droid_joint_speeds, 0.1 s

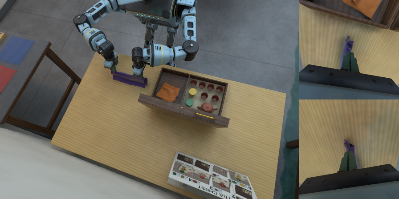R joints 128 28 -87 93 86 -92 -25, 574 -119 103, 16 0 -99, -99 0 -16, 2. L joints 124 23 -80 90 83 -97 -24, 573 86 106, 16 0 -99, 99 0 16, 2. Torso joints 313. Base. Camera 1070 459 1222, -30 -22 -93, -33 94 -11

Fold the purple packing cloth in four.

[-0.08, 0.17, -0.05, 0.45, -0.27, 0.15, 0.30, 0.98, -0.09, 0.13, -0.07, 0.44, -0.25, 0.12, 0.34, 0.99, 0.000, 0.000, 0.000, 0.00]
